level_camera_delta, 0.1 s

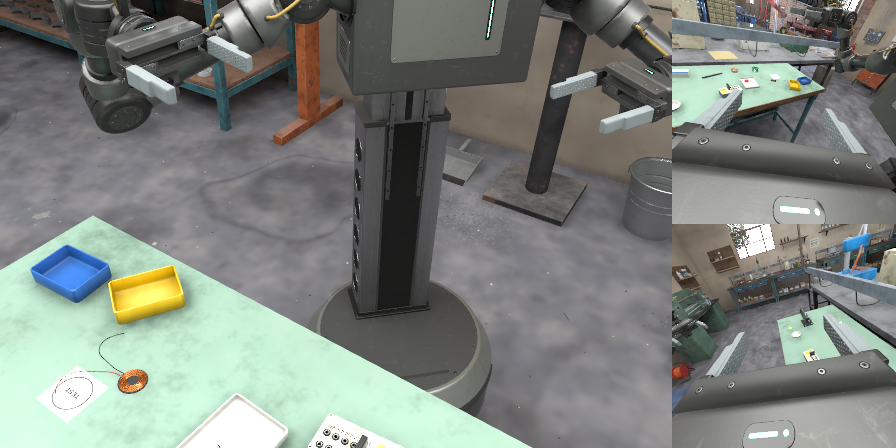R -153 296 670, 75 8 -66, -66 1 -75, 104. L 360 402 803, -94 16 -29, -30 2 95, 110. Camera 715, 0 61 79, 100 0 0

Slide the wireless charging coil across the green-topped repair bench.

R487528491506506504494 L500500500
